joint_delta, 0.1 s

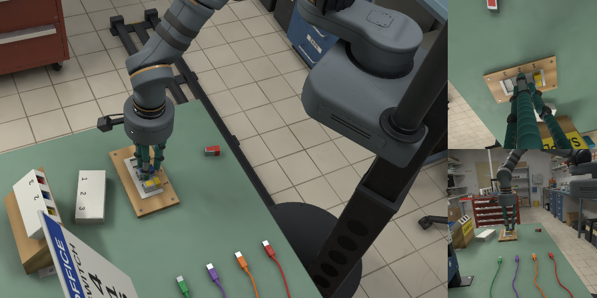R joints -4 -66 60 84 -11 42 150, 365 419 903, 0 1 -100, -100 2 0, 27. Torso joints 873. Base. Camera -62 947 1842, 27 -57 -78, -82 -56 12

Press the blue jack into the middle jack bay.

R499500500500499501500509 B500500500
